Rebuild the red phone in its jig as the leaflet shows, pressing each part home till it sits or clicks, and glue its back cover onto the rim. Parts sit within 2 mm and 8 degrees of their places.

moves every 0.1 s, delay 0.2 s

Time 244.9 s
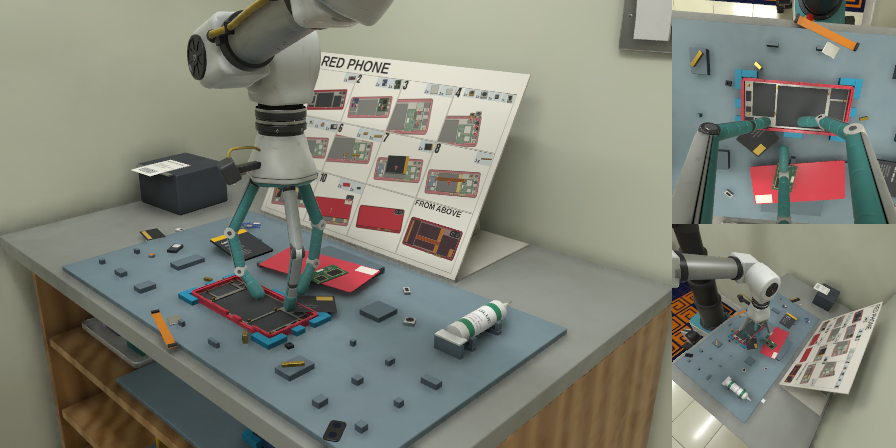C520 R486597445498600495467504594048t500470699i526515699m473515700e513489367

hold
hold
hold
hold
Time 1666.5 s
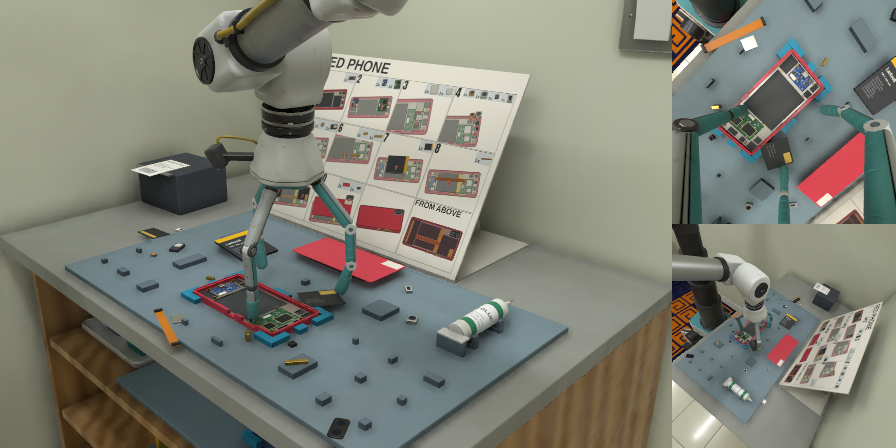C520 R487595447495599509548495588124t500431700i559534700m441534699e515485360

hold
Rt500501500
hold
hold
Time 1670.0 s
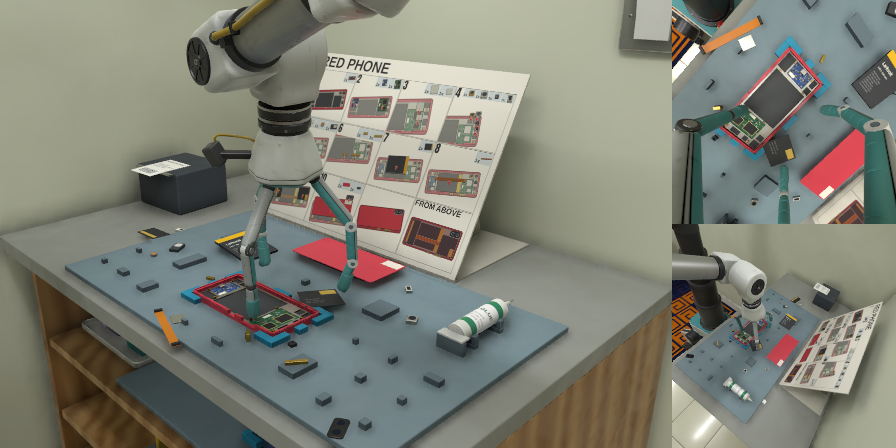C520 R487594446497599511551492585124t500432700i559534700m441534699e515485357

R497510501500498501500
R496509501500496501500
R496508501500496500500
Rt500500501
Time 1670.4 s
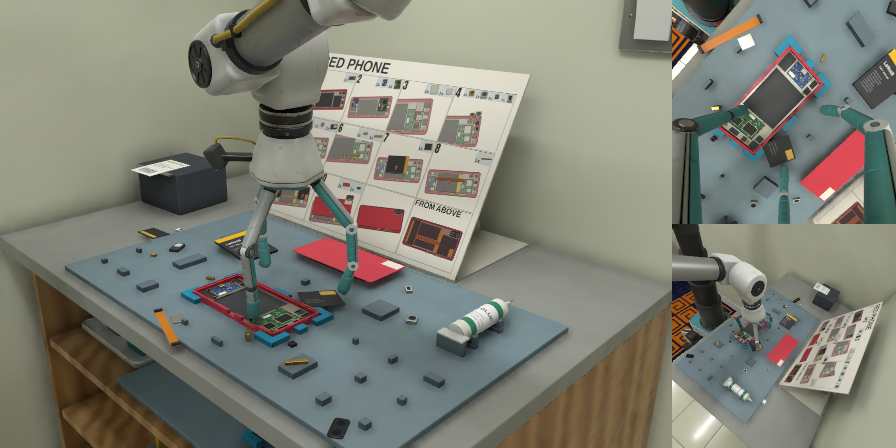C520 R487595446497599511551492586124t500432699i559534700m441534699e515485358

hold
hold
hold
Rt500499501
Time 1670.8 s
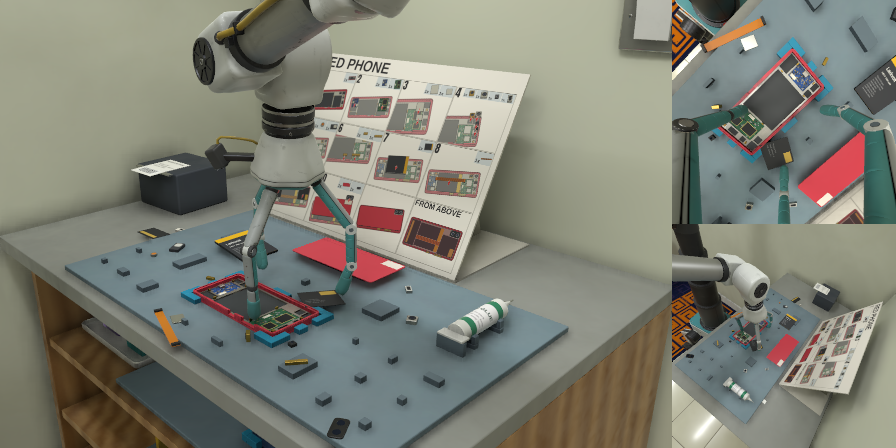C520 R487595447495599509548495588124t500432699i559534700m441534699e515485359

hold
hold
Rt500499501
R498507499503500498500
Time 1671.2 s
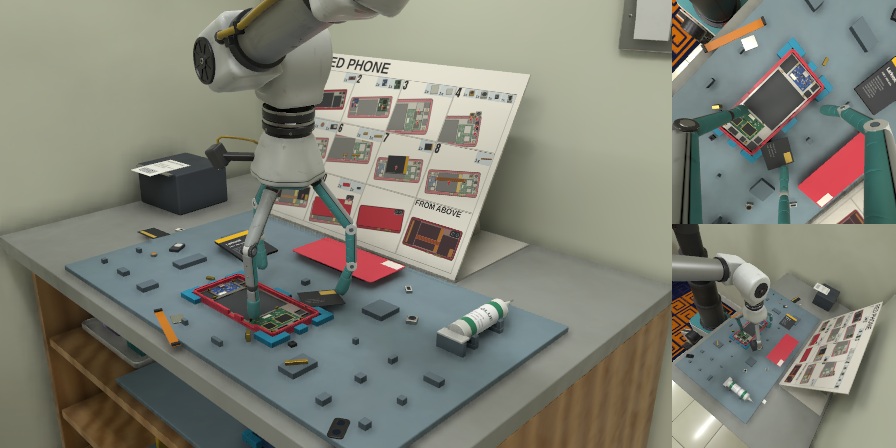C520 R487595447495599509548495588123t500432699i559534700m441534699e515485359

hold
Rt500499501
hold
hold
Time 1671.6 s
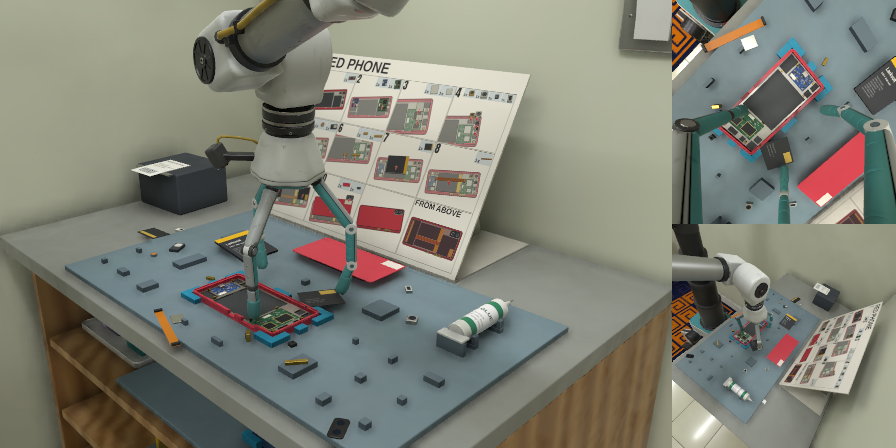C520 R487595447495599509548495588124t500432700i559534700m441534699e515485359

hold
hold
hold
hold
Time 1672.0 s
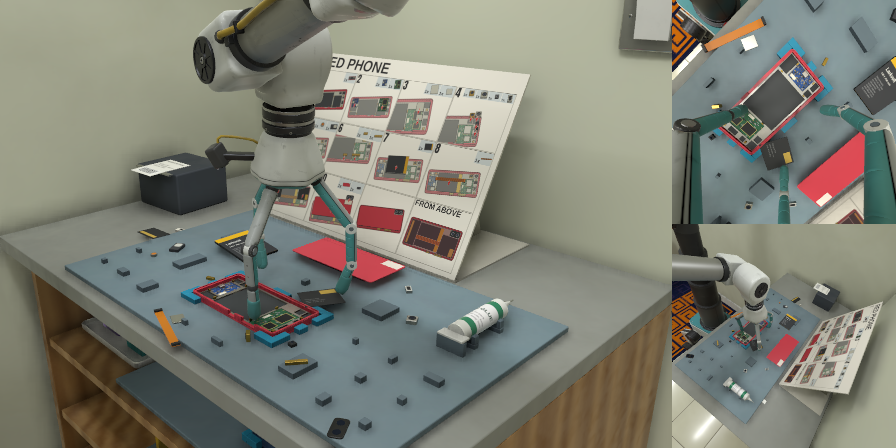C520 R487595447495599509547495588124t500432700i559534700m441534699e515485359

hold
hold
hold
hold
hold
hold
Rt500499500
hold
hold
hold
Rt500500501
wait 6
R498506498
R499502497503503498500
R500497497503505497500
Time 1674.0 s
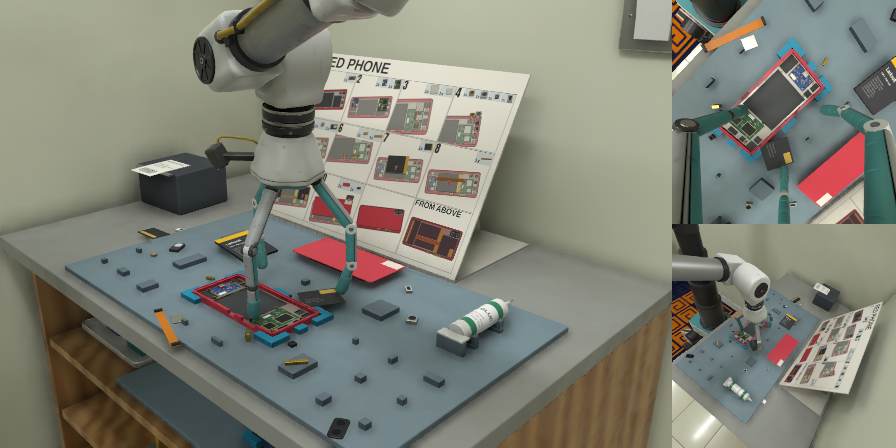C520 R487595447495599509548495588124t500432700i559534700m441534699e515485359

R500496497t500499500
R499497498502503498500
hold
hold
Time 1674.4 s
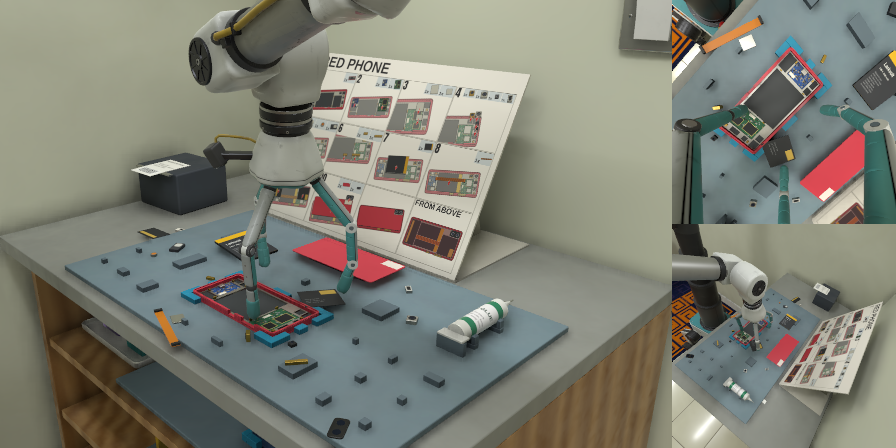C520 R487594446497599511551492586124t500431700i559534700m441534699e515485358

hold
R498505500
R498509500
R497510501500497501500
R496509501500495501500t500501500
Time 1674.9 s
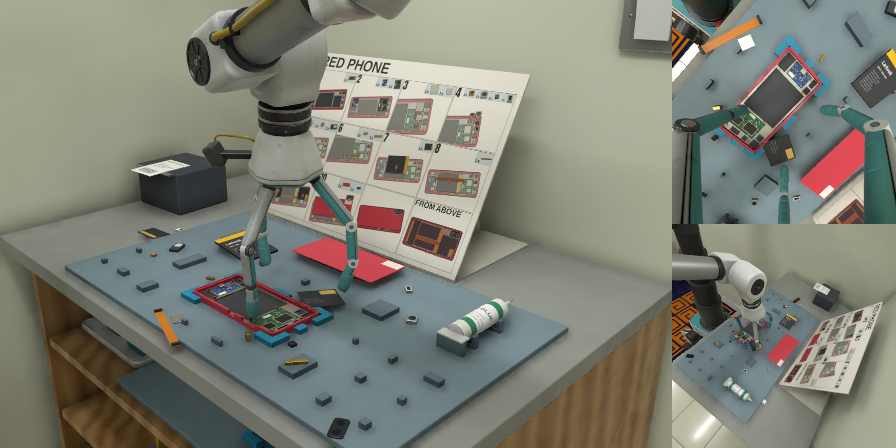C520 R487594446498599511552491585124t500431700i559534700m441534699e515485357

hold
R497508500
hold
Rt500501501
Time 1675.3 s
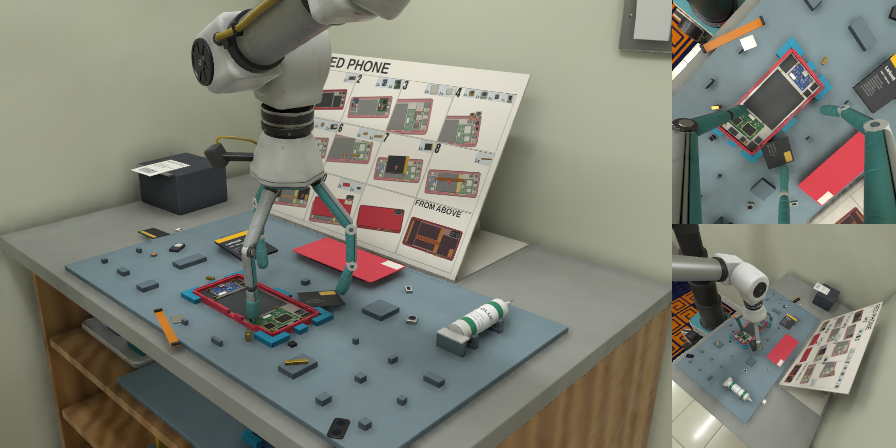C520 R487595447495599510548494587124t500431699i559534700m441534699e515486359

R498507499502500498500
hold
hold
hold
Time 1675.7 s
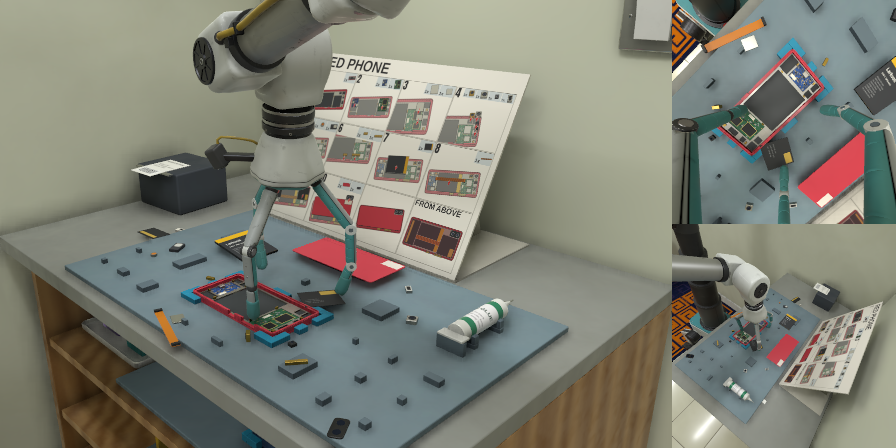C520 R487595447495599509548495588124t500431699i559534700m441534699e515486359

hold
Rt500501502
hold
hold
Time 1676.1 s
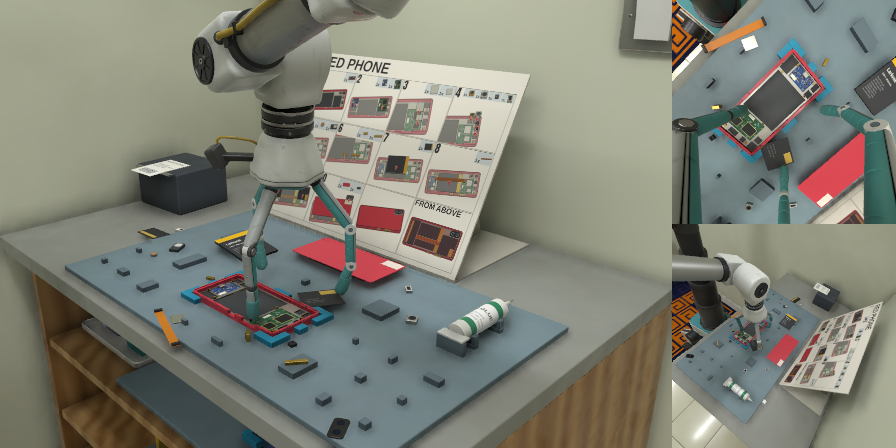C520 R487595447495599509548495588124t500431699i559534700m441534699e514486359

hold
hold
hold
hold
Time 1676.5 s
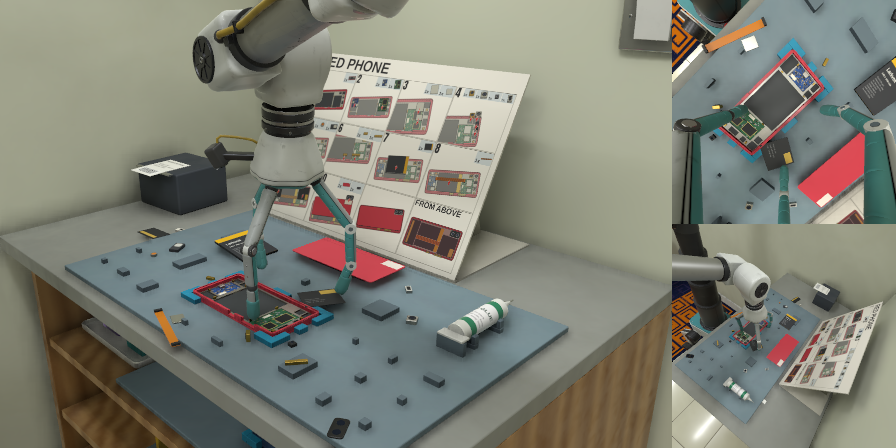C520 R487595447495600508548495588124t500431700i559534700m441534699e515485359

Rt500501500
hold
hold
hold
Rm500500501
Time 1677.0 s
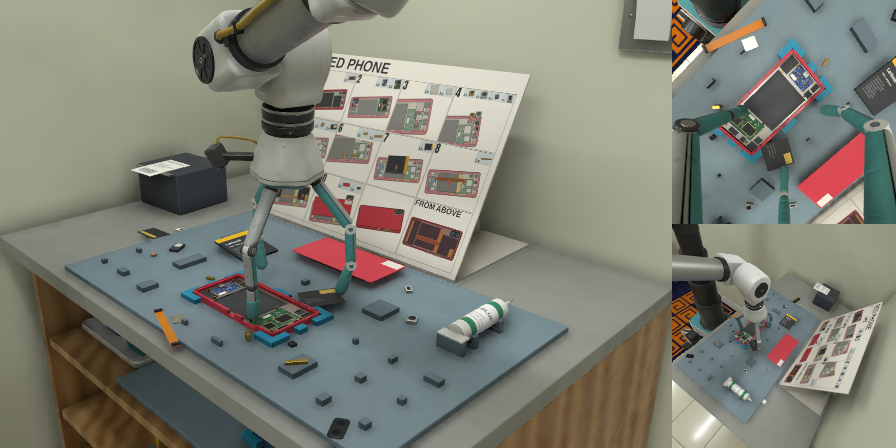C520 R487595447495600508548495588124t500431699i559534700m441534699e514486360

hold
hold
hold
Rt500502501
hold
Rm500499500
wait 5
Rm500499499
hold
hold
R499506499
R499502498503503498500m500501501
R500497497503505497500
R500496497t500502501
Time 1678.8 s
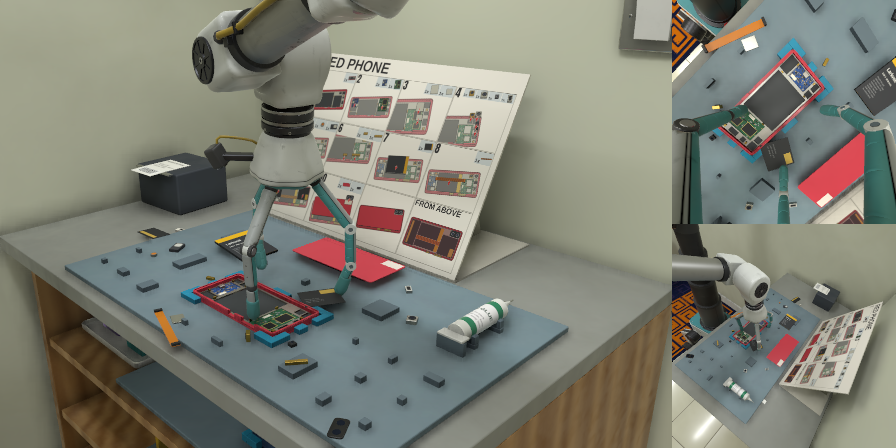C520 R487595446495600509548495588123t500432699i559534700m441533699e514486359

R499497498503503498500
Rt500499500
R499500500t500498499
R499504501500500500500
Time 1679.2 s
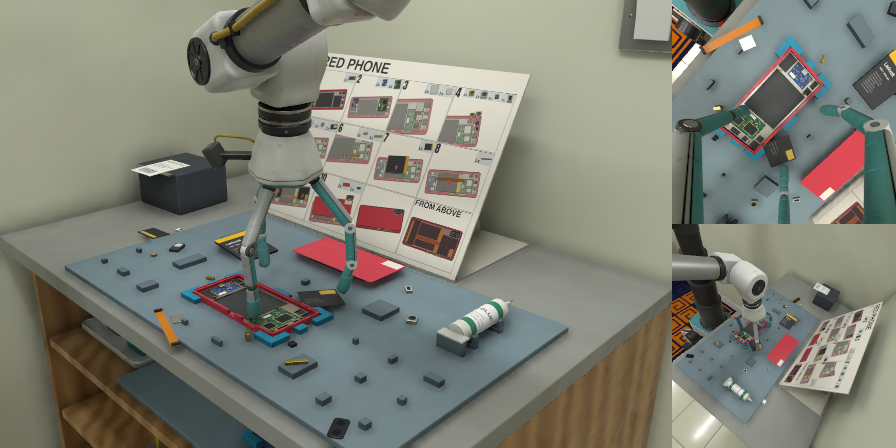C520 R487594446497599511551492586123t500433700i559534700m441534700e515486357

R499508501
R497510501500497501500
R496509501500495500500
hold
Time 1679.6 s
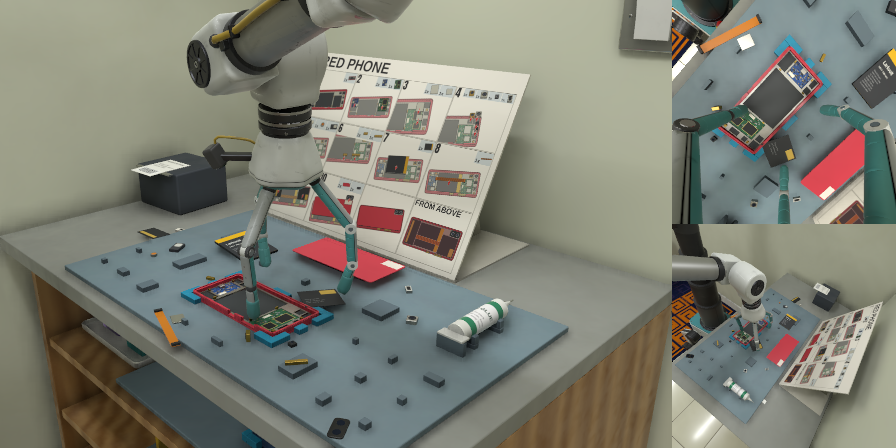C520 R487595446497599511552492585124t500431699i559534700m441534700e514486357

hold
hold
Rt500501501
hold
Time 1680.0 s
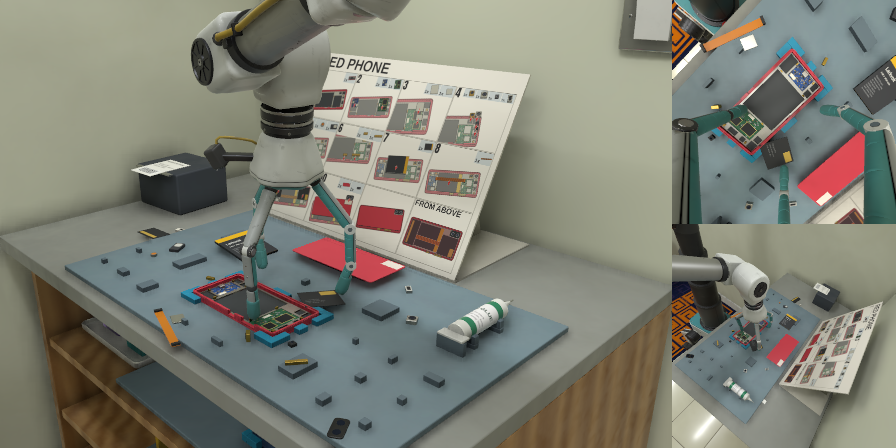C520 R487595447495599509548494588124t500431699i559534700m441534700e514486359

hold
hold
Rt500501502
hold
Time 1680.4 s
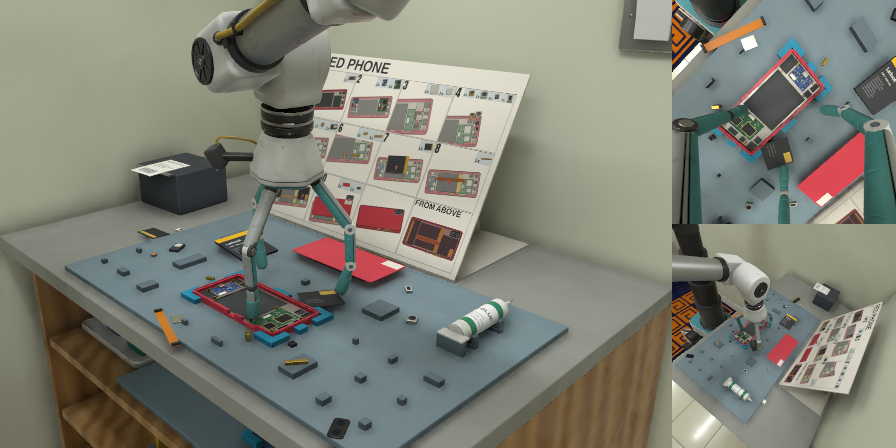C520 R487595447495599509548494588124t500432699i559534700m441534700e514486359

hold
hold
hold
hold
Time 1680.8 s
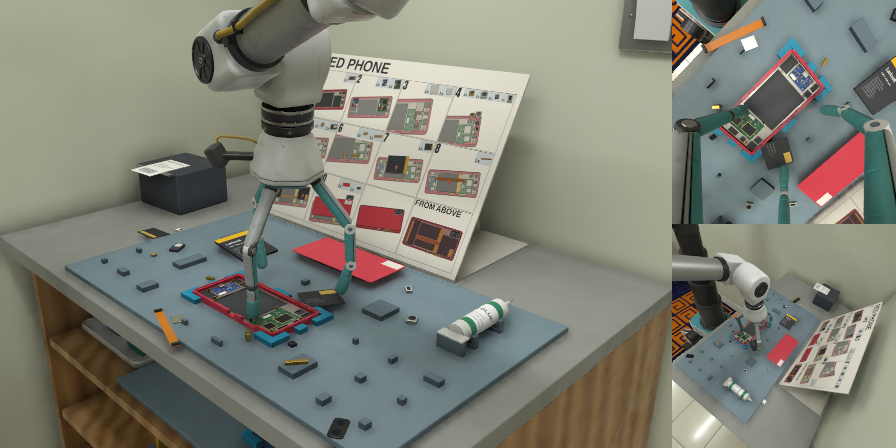C520 R487595447495599509548495588124t500432700i559534700m441534700e514486359

hold
hold
Rt500501500
hold
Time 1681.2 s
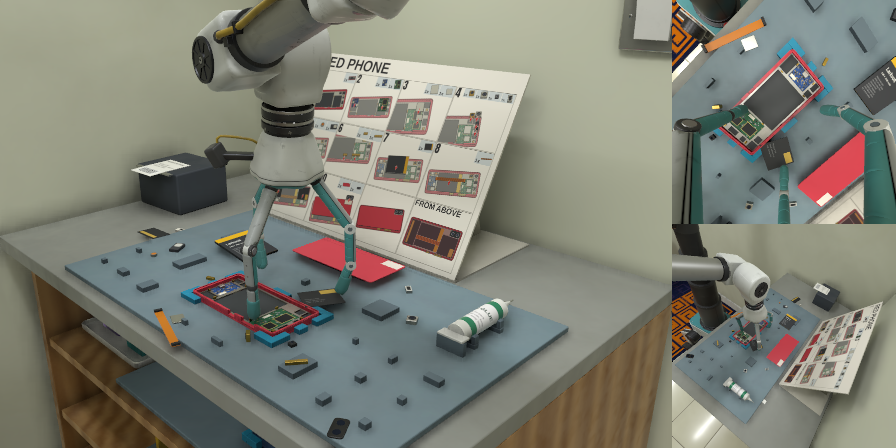C520 R487595447495599509548495588124t500432700i559534700m441534700e514486359

hold
hold
hold
Rt500500501
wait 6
Rt500501500
hold
hold
Rt500501501
hold
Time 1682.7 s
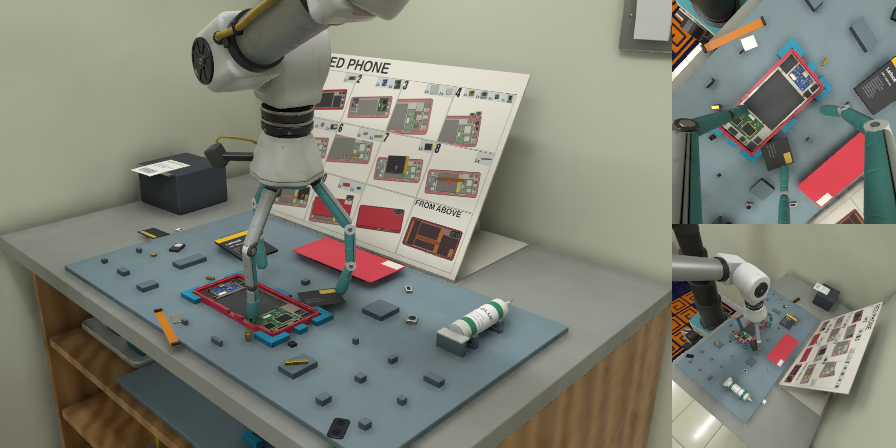C520 R487595447495599509548494588124t500431699i559534700m441534700e514486359

hold
hold
Rm500499499
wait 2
R499502498503503498500m500501500
R500497497503505498500e501497494
R500496497t500501501
hold
Rt500499500
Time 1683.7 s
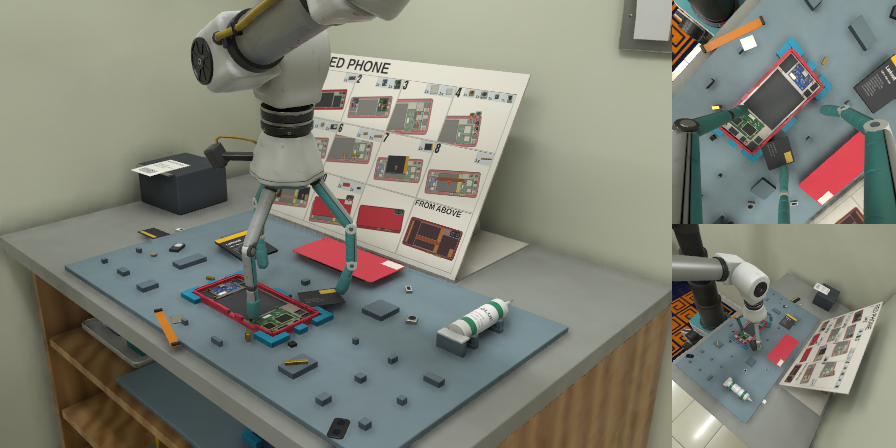C520 R487595446496599510550494587123t500432700i559534700m441534699e514486358

R498501499
R499505500
R498509500500500500500
R497509501500498500500
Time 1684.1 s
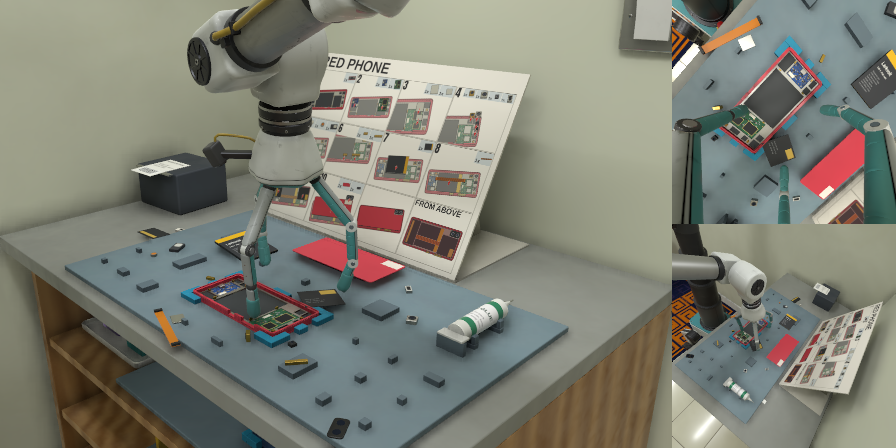C520 R487594446497599512551492585124t500432700i559534700m441535699e515485357

R496510501500496500500t500501500
R496509501500496500500
hold
hold
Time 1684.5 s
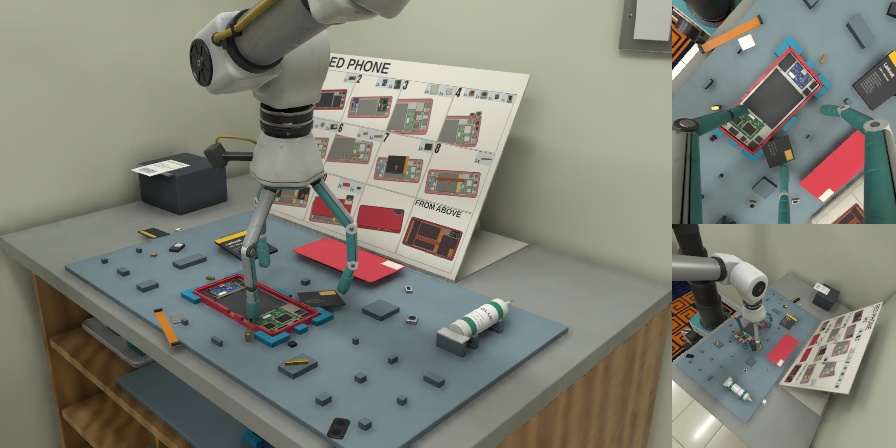C520 R487595446496599510550493586124t500431699i559534700m441535699e515485358

hold
R498507498503500498500
hold
hold
